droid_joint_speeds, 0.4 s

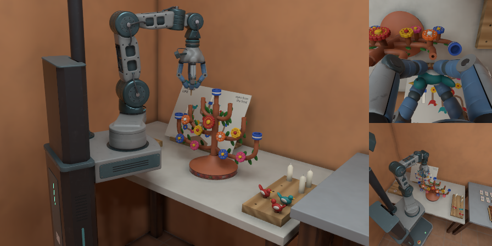R joints -59 65 -14 109 5 85 -75, 404 107 356, 0 -1 -100, 44 90 -1, 21, tips 0 -19 157, 20 0 157, 0 21 157, -21 0 157. Torso joints 575. Base. Camera -502 -1307 712, 50 81 -30, 85 -52 2

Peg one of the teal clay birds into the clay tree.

[-0.04, -0.01, 0.02, 0.08, -0.01, -0.09, 0.06, 0.96, 0.000, 0.000, 0.000, 0.000, 0.000, 0.000, 0.000, 0.000, 0.000, 0.000, 0.000, 0.000, 0.000, 0.000, 0.000, 0.000]
